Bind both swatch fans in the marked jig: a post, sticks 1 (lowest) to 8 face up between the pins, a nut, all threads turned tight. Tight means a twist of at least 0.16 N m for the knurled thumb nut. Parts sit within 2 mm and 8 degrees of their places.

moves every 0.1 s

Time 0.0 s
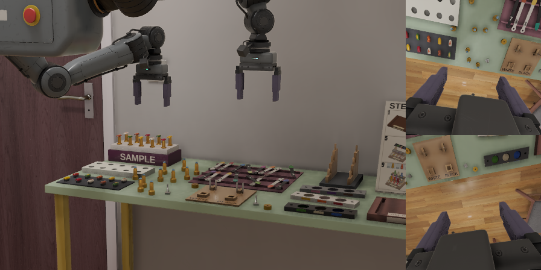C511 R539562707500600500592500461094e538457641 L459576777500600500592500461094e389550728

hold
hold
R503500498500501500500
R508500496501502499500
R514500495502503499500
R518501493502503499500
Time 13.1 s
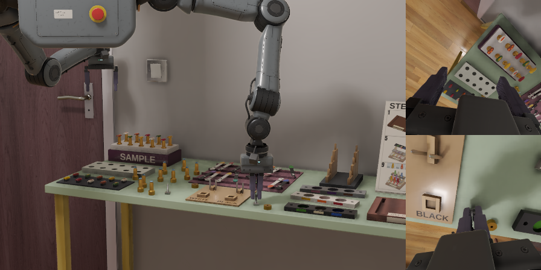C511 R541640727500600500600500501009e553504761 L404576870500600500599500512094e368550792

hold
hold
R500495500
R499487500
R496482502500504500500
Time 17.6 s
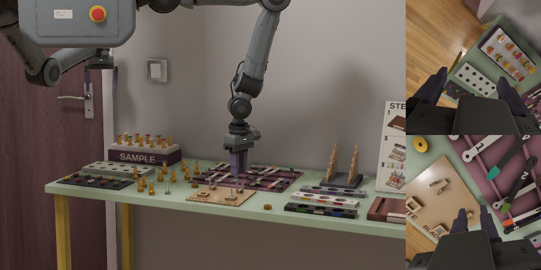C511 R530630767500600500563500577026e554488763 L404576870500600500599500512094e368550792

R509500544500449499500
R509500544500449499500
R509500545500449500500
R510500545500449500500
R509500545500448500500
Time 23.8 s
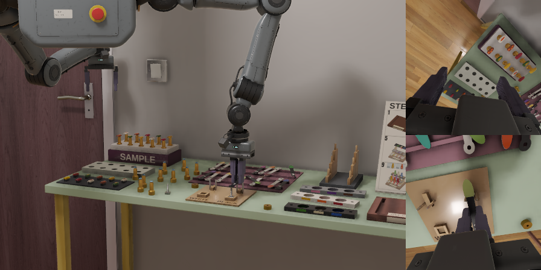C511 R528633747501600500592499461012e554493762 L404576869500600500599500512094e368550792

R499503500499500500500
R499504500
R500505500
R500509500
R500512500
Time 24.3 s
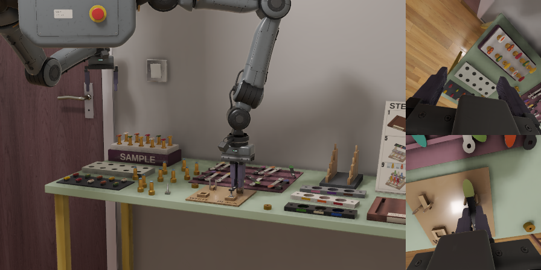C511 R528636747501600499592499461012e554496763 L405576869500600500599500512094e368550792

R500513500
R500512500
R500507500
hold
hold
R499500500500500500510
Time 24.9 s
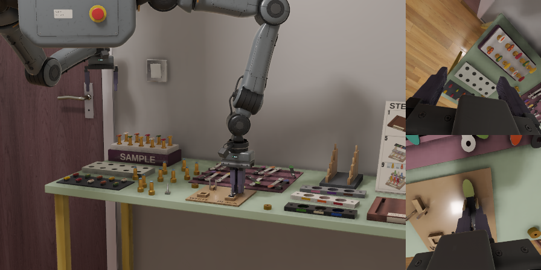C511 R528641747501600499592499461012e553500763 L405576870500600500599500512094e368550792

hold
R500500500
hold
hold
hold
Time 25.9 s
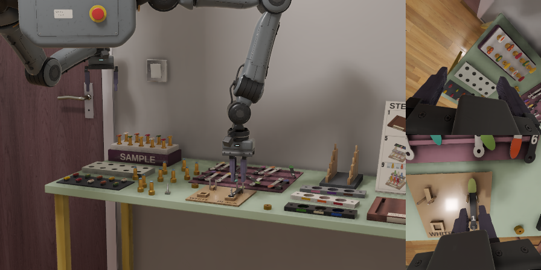C511 R529631750501600499599499485022e554491762 L405576869500600500599500512094e368550792

R505496521501446501500
R506499521500446501500
R506500521500446500500
R506500522500446500500
R507500521500447501500
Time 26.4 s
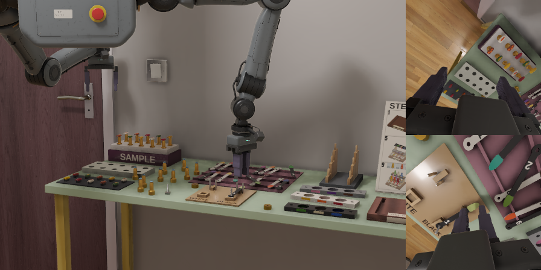C511 R532630762499600500563501578022e554488763 L404576869500600500599500512094e368550792

R507500521500447501500
R506500521500446500500
R505500522500446500500
R506500522499446500500
R507500521499446500500
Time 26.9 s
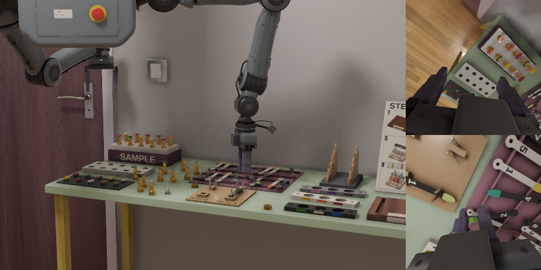C511 R535630772499600498475501597022e554488764 L404576870500600500599500512094e368550792

R507500521499447500500
R506500521499447500500
R507500522500446500500
R506501522500446500500
R506503521499446499500
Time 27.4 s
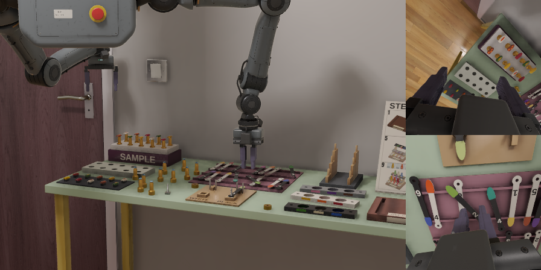C511 R539631786502600497402503518022e554490766 L405576869500600500599500512094e368550792

R505509517499457499500
R504516512500477500500
R502515507500492500500
R501507503
hold
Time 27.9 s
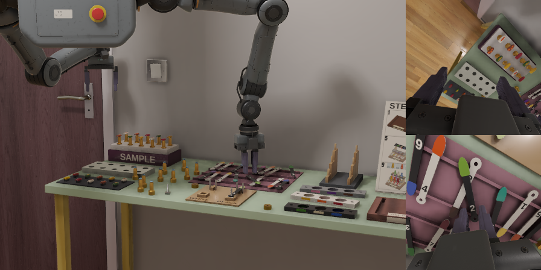C511 R541636791504600497403503476022e553497768 L404576869500600500599500512094e368550792

R500500500501500500500
hold
R500500499500500500500
hold
R500501500
R500505499
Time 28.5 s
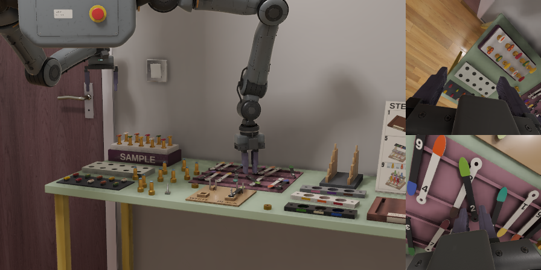C511 R541636791504600498403503476022e553497768 L405576869500600500599500512094e368550792

R500510498
R500511498
R500510499
hold
hold
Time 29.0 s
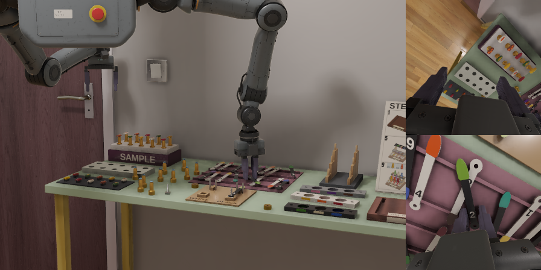C511 R541641791504600498403503476022e552501768 L404576870500600500599500512094e368550792

R500500501
hold
hold
hold
R500500500500500500487
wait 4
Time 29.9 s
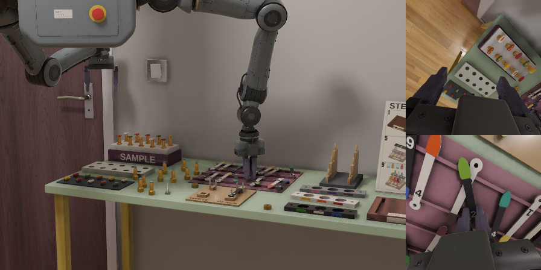C511 R541641791504600498403503476012e552502768 L405576870500600500599500512094e368550792

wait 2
R500500500500500500496
R500494500
R500483499
R499476496500510500500
R497476489500528500500
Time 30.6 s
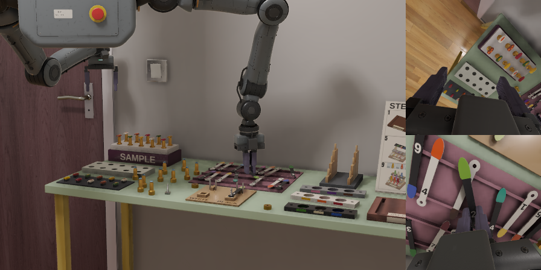C511 R541636791504600498403503478012e553495767 L404576870500600500599500512094e368550792

R494482482500542501500
R493491477500549501500
R492497476500553501500
R492499476501554501500
R492500476501553500500
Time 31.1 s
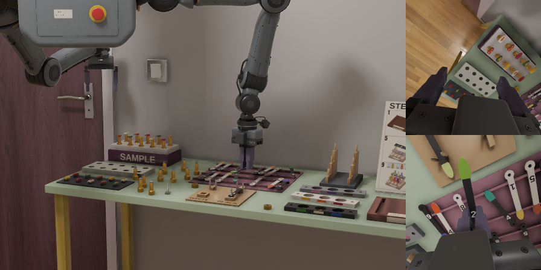C511 R537630778500600497427502568012e554488765 L404576870500600500599500512094e368550792

R492500476500553500500
R492500476500553500500e501499495
R493500476501553500500e501499494
R492500477501554500500
R493500476500554499500
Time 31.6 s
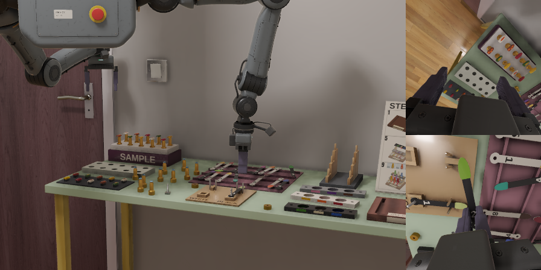C511 R533630765498600500521501598012e554487763 L405576869500600500599500512094e368550792

R492501476500553499500
R492501476500553500500
R493500476500553500500
R493500475499553500500
R493500476499554499500
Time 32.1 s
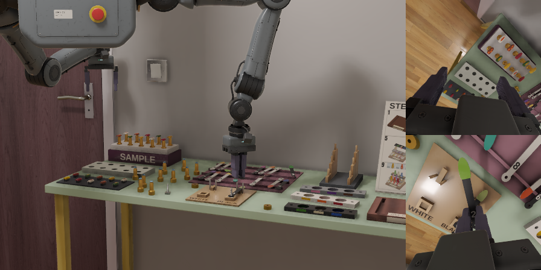C511 R528630751499600500595500532012e554489762 L405576869500600500599500512094e368550792

R493500476499554499500
R493503478500545500500
R494509483500530500500
R497509489500517500500
hold
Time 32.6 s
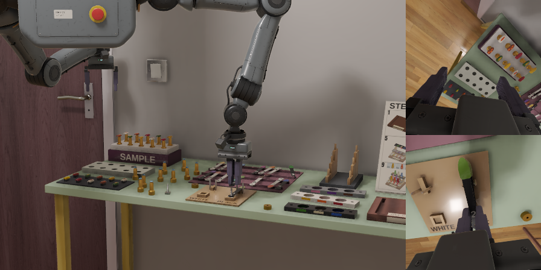C511 R525632741500600500593499462012e554495762 L404576869500600500599500512094e368550792

R500501499
hold
hold
R500501500
R500503500
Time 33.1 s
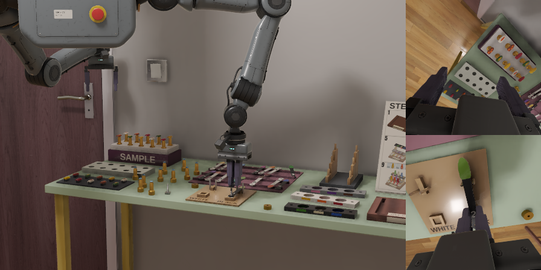C511 R525633741500600500592500462012e554496762 L405576870500600500599500512094e368550792

R500505500
R500506500
R500508500
R499510500
R500511500
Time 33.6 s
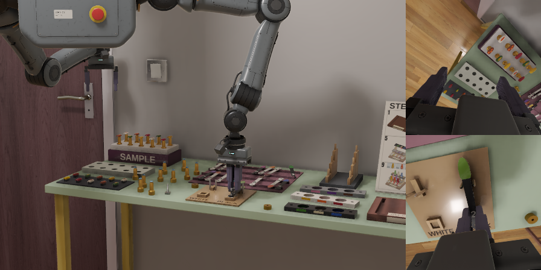C511 R525637741500600500592500462012e553500762 L404576870500600500599500512094e368550792

R500510500
R500506500
hold
hold
hold
R499501500500500500513
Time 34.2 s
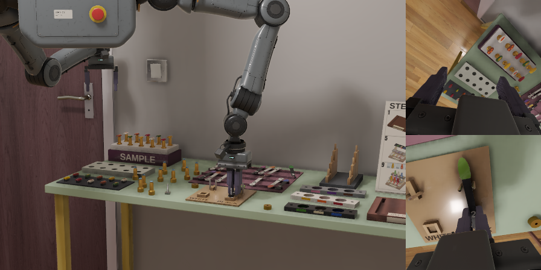C511 R525640741500600500592500462012e553502762 L405576870500600500599500512094e368550792

hold
hold
hold
hold
hold
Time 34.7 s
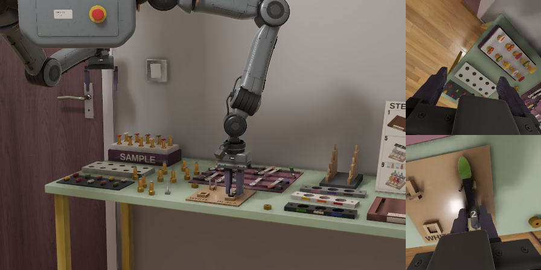C511 R525640741500600500592500462025e553502762 L404576869500600500599500512094e368550792

R501497500
R500486500
R502475503
R512478514500498499500
R522487527501496499500
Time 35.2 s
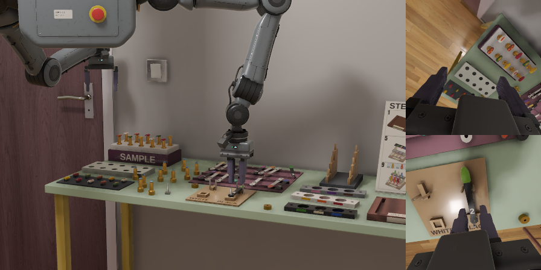C511 R528631745501600500593499464025e554493762 L405576869500600500599500512094e368550792

R527494536502495499500
R530498539502495499500
R532500540501495499500
R532500541501495499500
R531500541502495499500
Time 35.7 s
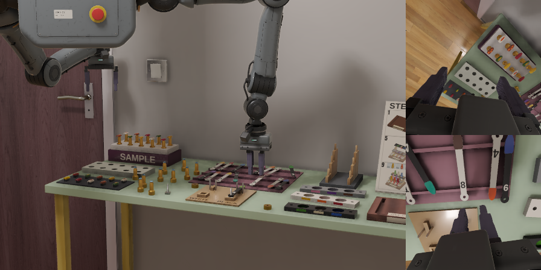C511 R546630767503600503596498473025e554486763 L405576870500600500599500512094e368550792

R531500540502495499500
R531500540502495499500
R531500540502494499500
R531500540501494499500
R531500540501495499500
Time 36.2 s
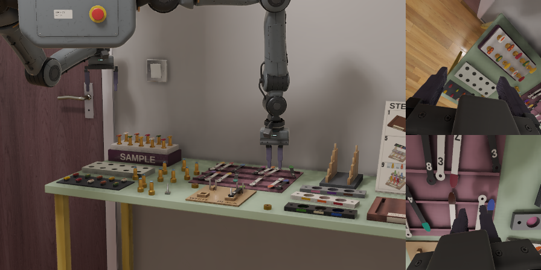C511 R561630787504600507598498482025e554488764 L405576869500600500599500512094e368550792

R531500541502495499500
R531500540502495499500
R530503539502495499500
R527508536502495499500
R517515524502496500500
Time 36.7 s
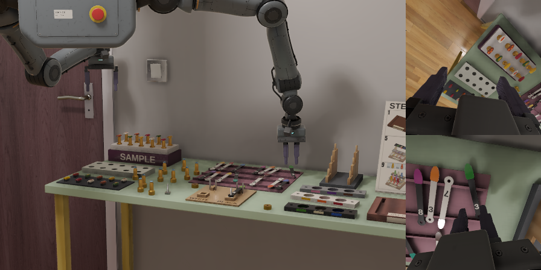C511 R579633811504599511600497493025e553498769 L405576870500600500599500512094e368550792

R507518510501497500500
R502513503
R501504501
hold
hold
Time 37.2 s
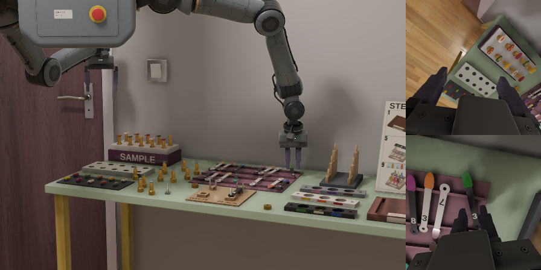C511 R580637812504599512600497495025e551505771 L405576870500600500599500512094e368550792

R500505500e498503505
R501510501
R500511502
R500510499
R500506499
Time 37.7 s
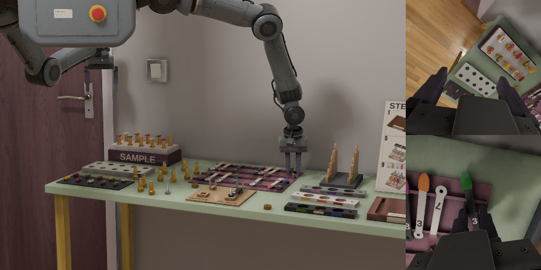C511 R581642812504599512600497495025e550509773 L404576869500600500599500512094e368549792

R500502500
hold
hold
R500500500500500500484
hold
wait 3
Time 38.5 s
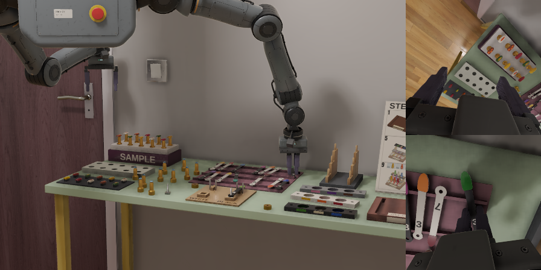C511 R581642812504599512600497495012e549509773 L404576870500600500599500512094e368549792

hold
R500498500
R500488499500500500496
R499477498
R490473487499503500500
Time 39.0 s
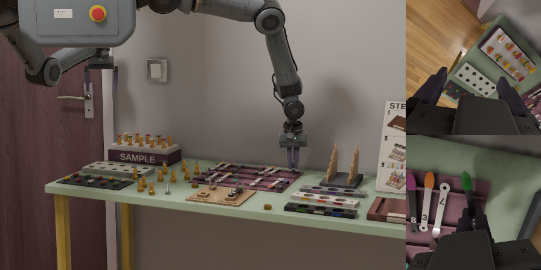C511 R580635811504599511600496494012e551504771 L405576870500600500599500512094e368549792

R479475474498505501500
R472485464498506501500
R468495460498506501500
R465500457498506501500
R466501457498506501500
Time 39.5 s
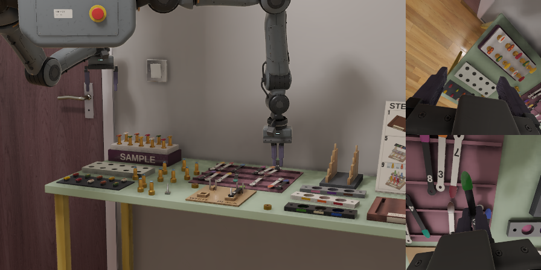C511 R565630792504600507599497484012e554488765 L404576870500600500599500512094e368549792

R467501457498506502500
R467500457498506502500
R466500458498506501500
R466500458498506501500
R466501457498506502500
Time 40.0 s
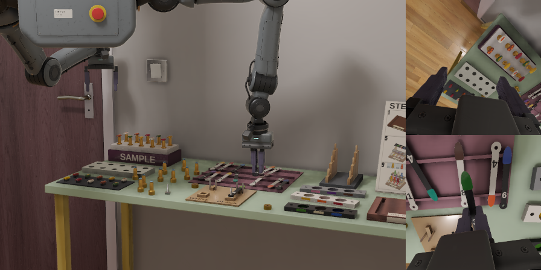C511 R544630766502600503596499471012e554485763 L404576870500600500599500512094e368549792

R466501457498506502500
R467500458498506501500
R468501460498506501500
R475506469499504501500
R485510481500502501500
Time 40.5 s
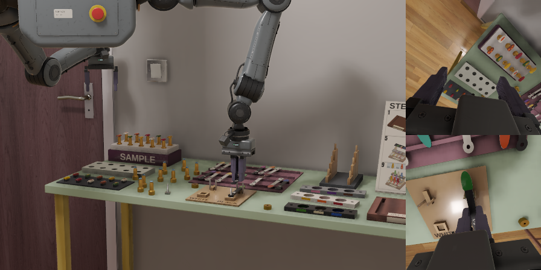C511 R528632746500600500592500462012e554491762 L404576869500600500599500512094e368549792

R493507491
hold
hold
hold
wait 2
R500502501
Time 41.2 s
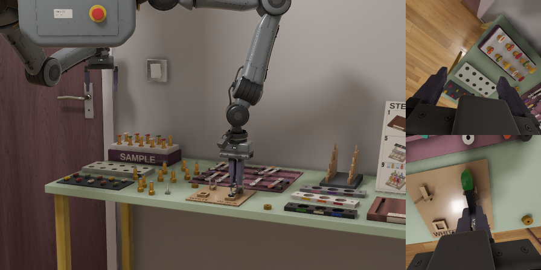C511 R527633744500600500592500462012e554494762 L404576869500600500599500512094e368549792

R500503501
R500504501500501500500
R500506500
R499508500
R500509500
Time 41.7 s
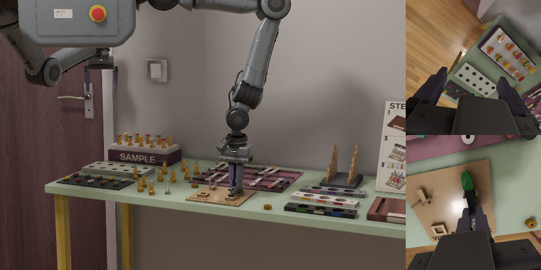C511 R527636745500600500592500461012e554497762 L404576869500600500599500512094e368549792

R501509500
R500509499
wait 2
R500501500
hold
R499501500500500500514
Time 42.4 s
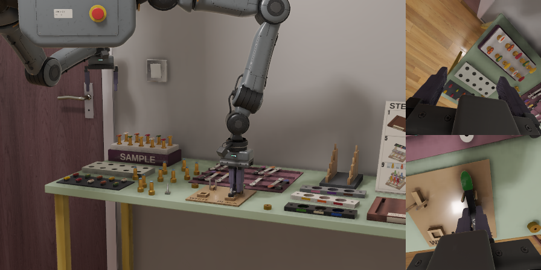C511 R527639745500600500592500461012e553500762 L405576870500600500599500512094e368549792

hold
hold
hold
hold
hold
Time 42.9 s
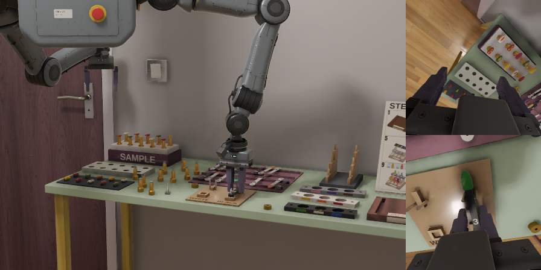C511 R526639745500600500592500461026e553500762 L404576869500600500599500512094e368550792

R501497500
R501487500
R501477502500496500500
R502479510500476499500
R501487519500455500500
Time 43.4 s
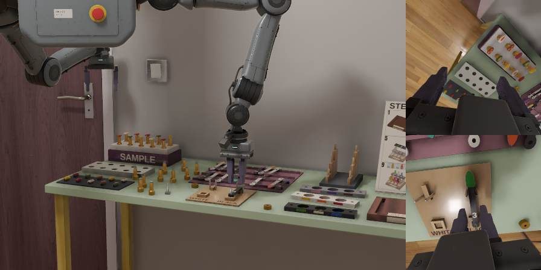C511 R527632746501600500597499476026e554493762 L405576869500600500599500512094e368549792

R500495525500447500500
R501499527500446500500
R502500527500445500500
R502500527500445500500
R502500527500445500500
